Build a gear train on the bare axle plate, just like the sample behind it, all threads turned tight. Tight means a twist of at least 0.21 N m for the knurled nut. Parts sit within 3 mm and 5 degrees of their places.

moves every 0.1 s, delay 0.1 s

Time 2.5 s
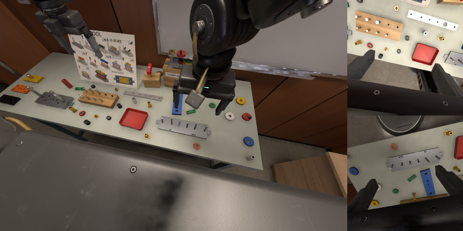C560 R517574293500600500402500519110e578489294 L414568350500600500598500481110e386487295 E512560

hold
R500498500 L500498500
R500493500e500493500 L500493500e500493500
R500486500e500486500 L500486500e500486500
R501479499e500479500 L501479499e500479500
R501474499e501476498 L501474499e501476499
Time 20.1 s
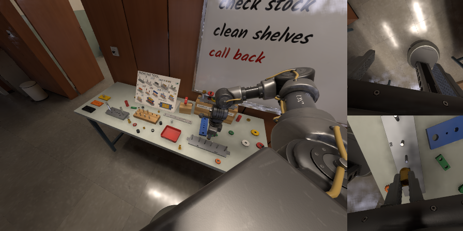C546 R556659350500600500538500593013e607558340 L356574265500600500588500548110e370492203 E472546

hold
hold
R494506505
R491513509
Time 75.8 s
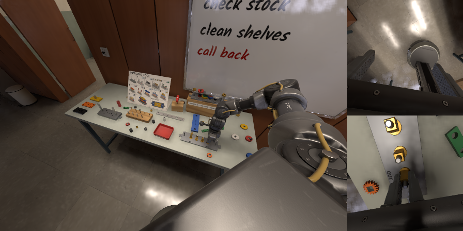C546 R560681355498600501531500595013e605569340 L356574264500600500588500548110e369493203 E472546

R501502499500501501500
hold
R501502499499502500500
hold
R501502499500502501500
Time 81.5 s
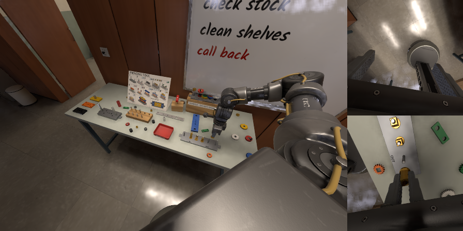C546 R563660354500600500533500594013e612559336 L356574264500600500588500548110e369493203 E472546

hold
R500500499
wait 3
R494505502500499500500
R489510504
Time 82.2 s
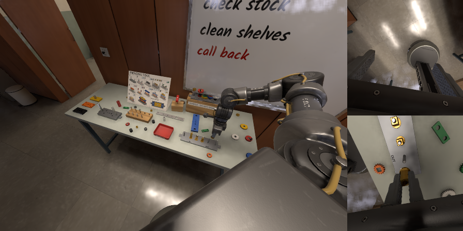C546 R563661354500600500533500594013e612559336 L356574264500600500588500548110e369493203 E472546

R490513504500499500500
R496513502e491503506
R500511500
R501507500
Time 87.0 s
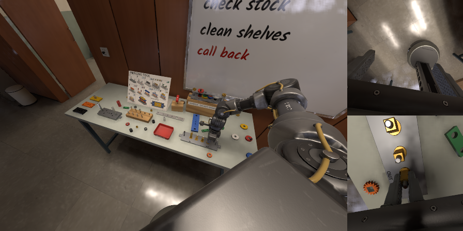C546 R560680355497600502532499595013e605569340 L356574264500600500588500548110e369493204 E472546

R502500499500498500500
hold
R502501499500499500500
hold
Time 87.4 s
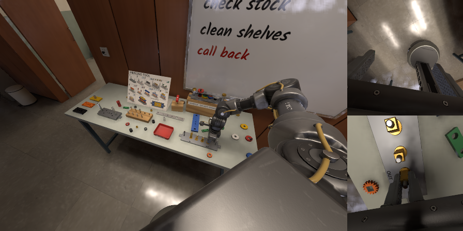C546 R560680355497600502531499595013e605569340 L356574264500600500588500548110e369493203 E472546

hold
R502501499500501500500
R502502499500502500500
R502502499500502500500
R502502498499502500500
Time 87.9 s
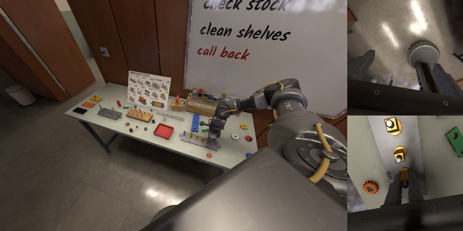C546 R560680355497600502531499595013e606569340 L356574264500600500588500548110e369493203 E472546

R502502498499502500500
hold
R502502499500501501500
hold
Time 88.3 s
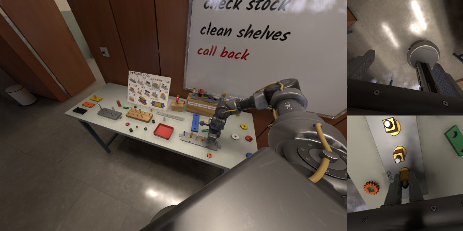C546 R560680355497600501533500594013e605569340 L356574264500600500588500548110e369493203 E472546

R502503499500500500500
R502503499500499500500
R502504499
R502505499500499500500
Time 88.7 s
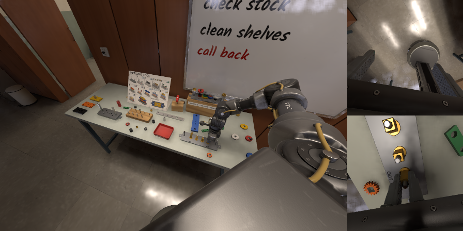C546 R560680355497600502533499594013e606569340 L356574264500600500588500548110e369493204 E472546

R502505499500499500500
hold
hold
R502498499
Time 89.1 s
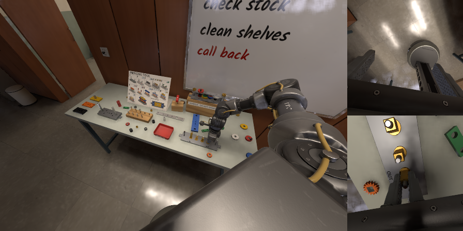C546 R560681356497600502532499595013e606569340 L356574265500600500588500548110e369493204 E472546

R502490499
R502483499
R502479498
R502479498
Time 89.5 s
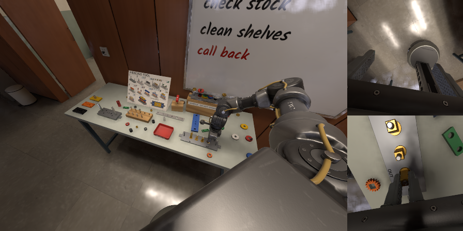C546 R560676355497600501532500595013e607567339 L356574264500600500588500548110e369493203 E472546

R502480499
R502481499e505488498
R501481499
R501480499
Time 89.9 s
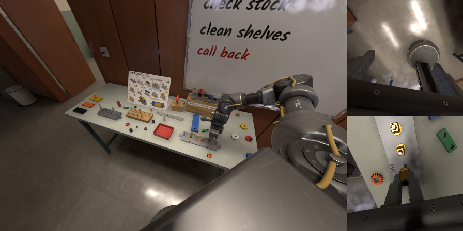C546 R560669355497600502532499595013e609563338 L356574264500600500588500548110e369493203 E472546

R502480499
R505482498499500499500
R509487497498500497500
R508493498
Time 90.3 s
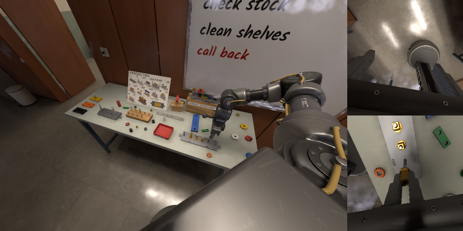C546 R562661355498600501532500595013e612560337 L356574264500600500588500548110e369493204 E472546

hold
hold
hold
hold
R493504502
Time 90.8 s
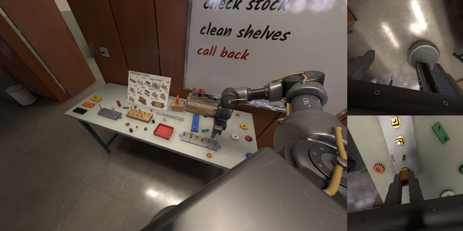C546 R564660354500600500532500595013e612559336 L356574264500600500588500548110e369493203 E472546

R487509504
R489513504
R495514502
R499511500
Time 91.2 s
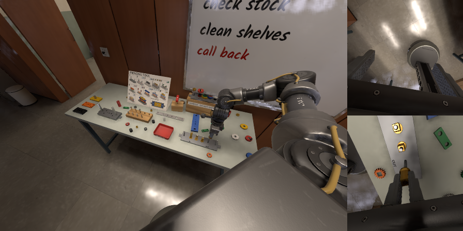C546 R560663355500600500532500595013e608561339 L356574264500600500588500548110e369493203 E472546

R501507499
R501505500
R500505500
hold
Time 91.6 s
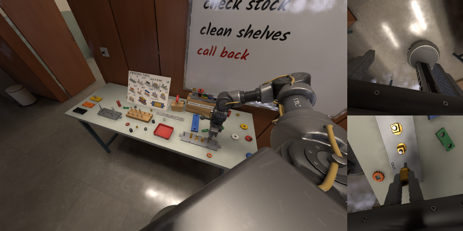C546 R560667355500600500532500595013e607563340 L356574264500600500588500548110e369493204 E472546

hold
R500500500500500500500
hold
hold
R500507500
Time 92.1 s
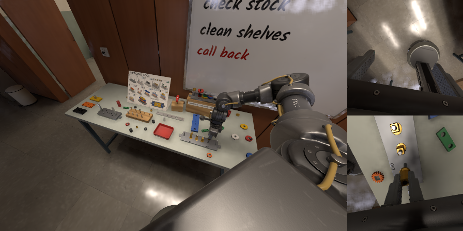C546 R560668355500600500532500595013e607563340 L356574264500600500588500548110e369493203 E472546

R500514500
R499519500
R499519500
R499518500
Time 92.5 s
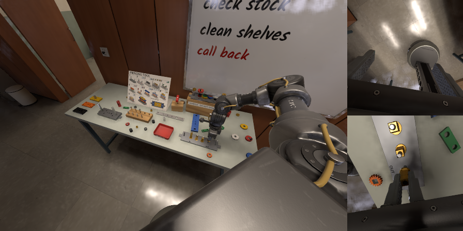C546 R560674355500600500532500595013e606565340 L356574264500600500588500548110e369493203 E472546

R499517500e492506504
R499513500e494504503
R499508500
R499504500
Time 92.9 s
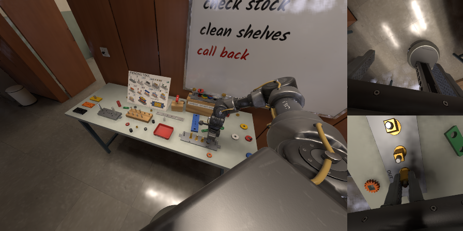C546 R560680355500600500532500595013e603568341 L356574264500600500588500548110e369493203 E472546

hold
hold
hold
R499500500500500500510
hold
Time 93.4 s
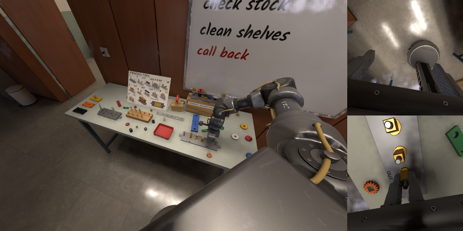C546 R560681355500600500532500595013e602569341 L356574264500600500588500548110e369493203 E472546

hold
R501499500
R501494500
R501485500
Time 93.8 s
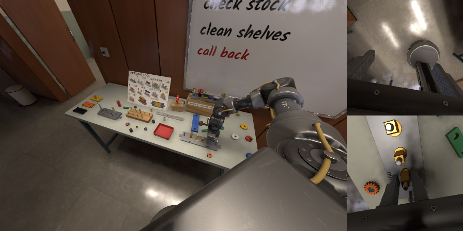C546 R560681355500600500532500595023e603569341 L356574264500600500588500548110e369493203 E472546

R499472500
R497461500500501500500
R487462504500504500514
R472474508500508500500
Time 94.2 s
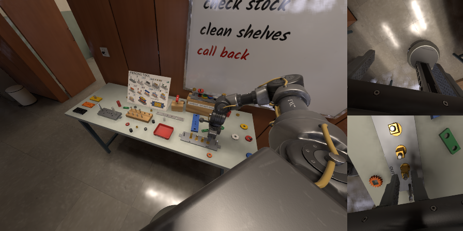C546 R559668356500600500533500594023e606562340 L356574264500600500588500548110e369493203 E472546

R465488511500510499500
R469496510499509499500
R480500507499506500500
hold
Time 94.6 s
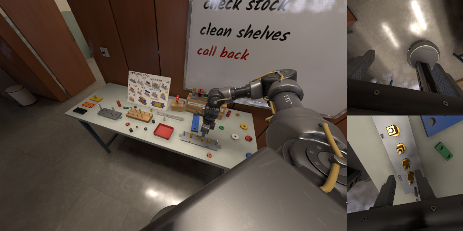C546 R548663359500600500543500590037e598562345 L356574264500600500588500548110e369493203 E472546

hold
hold
hold
hold
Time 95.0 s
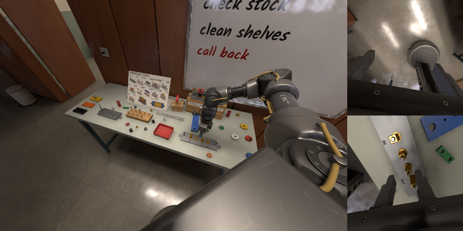C546 R546664360500600500546500589037e595562346 L356574264500600500588500548110e369493204 E472546

hold
R499500501
hold
R500499501
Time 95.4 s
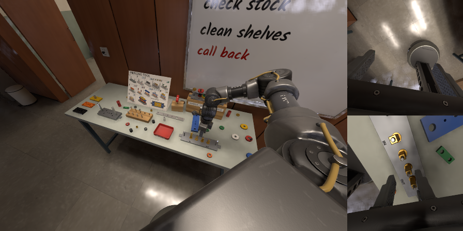C546 R546664360500600500546500589037e596562346 L356574264500600500588500548110e369493203 E472546

hold
hold
hold
B501500503
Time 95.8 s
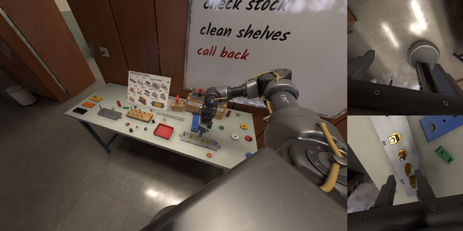C546 R546664360500600500545500589037e596562346 L356574264500600500588500548110e369493203 E472546

B506500513
B514500528
R497500501 L497501500 B521501540
R495501502500500499500 B527501547
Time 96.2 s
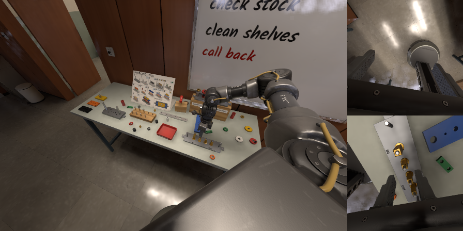C546 R545664360499600500545500589037e594562347 L356573265500600500588500548110e368493204 E472546

L495503501 B532501553
R498500500 B535501559
B537501565
R500499499 B537501568
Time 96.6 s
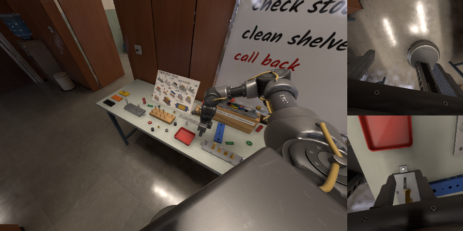C546 R546664360500600500546500589037e596562346 L356574264500600500588500548110e369493203 E472546

B535501565
B530501559
B526500550
R502499498 B520500539
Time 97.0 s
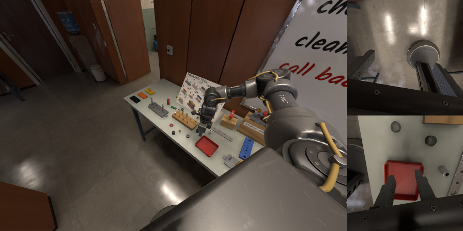C546 R546664360500600500545500589037e596562346 L356574264500600500588500548110e370493202 E472546

B513499525
L504498499 B505499512
R504500498 L504498500
hold
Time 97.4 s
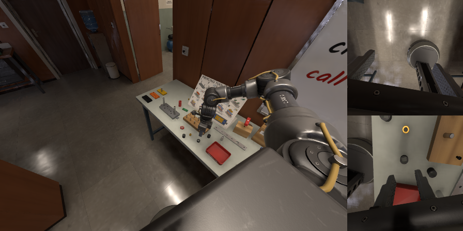C546 R546664360501600500546500589037e596562346 L356574264500600500588500548110e370493203 E472546

hold
hold
hold
hold
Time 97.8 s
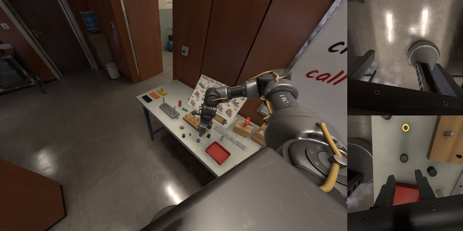C546 R546664360500600500545500589037e595562346 L356574264500600500588500548110e369493204 E472546

hold
hold
hold
hold
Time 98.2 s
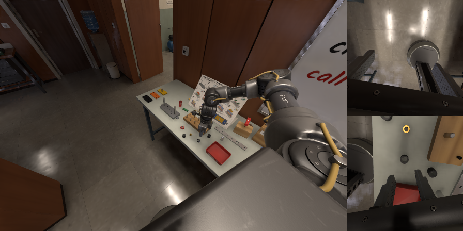C546 R546664360500600500546500589037e595562346 L356574264500600500588500548110e369493203 E472546

R499510500 B500500500
R498521501500499500500
R498530501500498500500
R497532501
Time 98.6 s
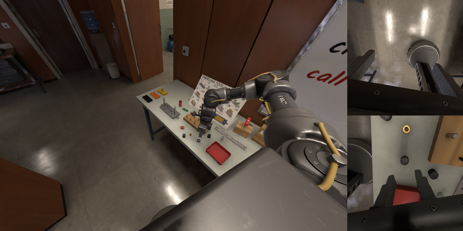C546 R546668360500600500545500589037e594564347 L356574264500600500588500548110e369493204 E472546

R498534501500498500500
R498532501
R499527500
R499520499
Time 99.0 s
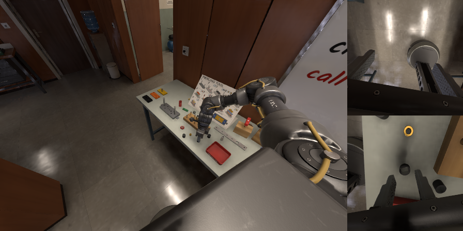C546 R544681360500600499543500590037e590572347 L356574264500600500588500548110e369493203 E472546

R500514500
R500511500
hold
hold
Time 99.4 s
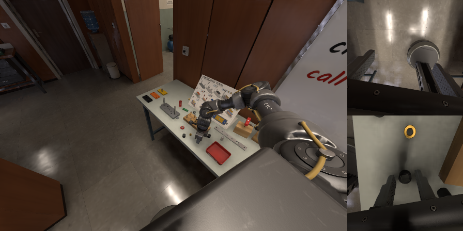C546 R544687360500600500543500590037e587576347 L356574264500600500588500548110e369493203 E472546

R500500500
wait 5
R501499500
hold
hold
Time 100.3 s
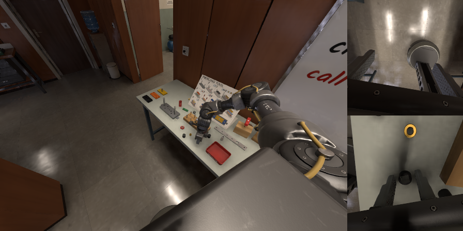C546 R545688360500600500543500590037e588576347 L356574264500600500588500548110e369493203 E472546

hold
R500500500500500500476
hold
hold
hold
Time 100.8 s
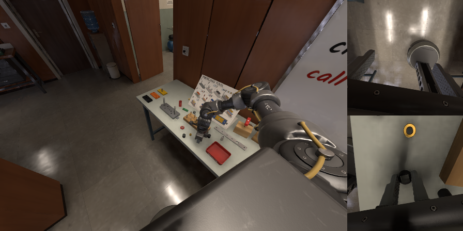C546 R545688360500600500543500590023e588576347 L356574264500600500588500548110e369493203 E472546

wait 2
R500494500
R500482500
R500467500
R500454499e513471500
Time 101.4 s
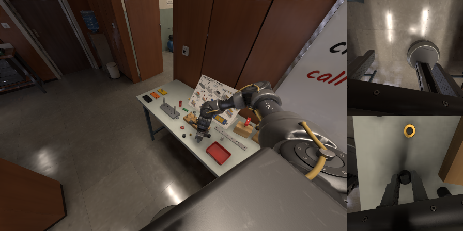C546 R545685360500600500543500590022e589575347 L356574264500600500588500548110e369493203 E472546

R502449499e514468499
R506448499500498500500
R512459499499497500500
R518476499499495500500
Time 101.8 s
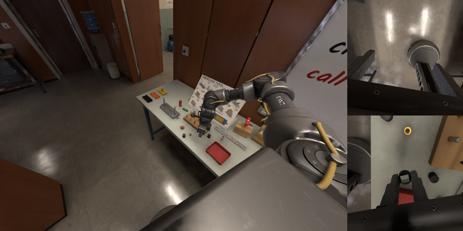C546 R546666360500600501542500591022e595563346 L356574264500600500588500548110e369493204 E472546

R517491499499496500500
R510498499
R503500500
hold
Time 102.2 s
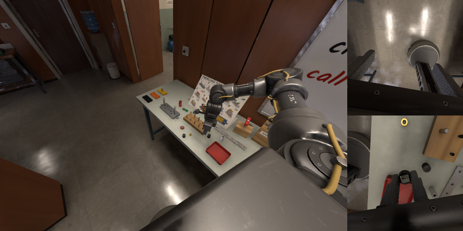C546 R551660360499600500538501593022e601560343 L356574264500600500588500548110e369493203 E472546

hold
B499500499
B495500492
B486500479
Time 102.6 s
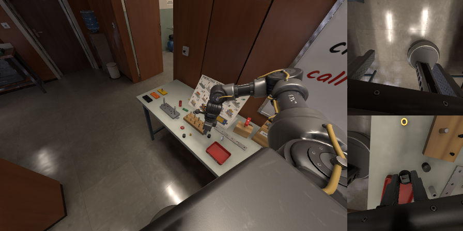C546 R551660360500600500538500593022e602560343 L356574264500600500588500548110e369493203 E472546

L502499499 B476501463
R504499497 L504498498 B467502448
B460502437
R504499497 L505497498 B455503432
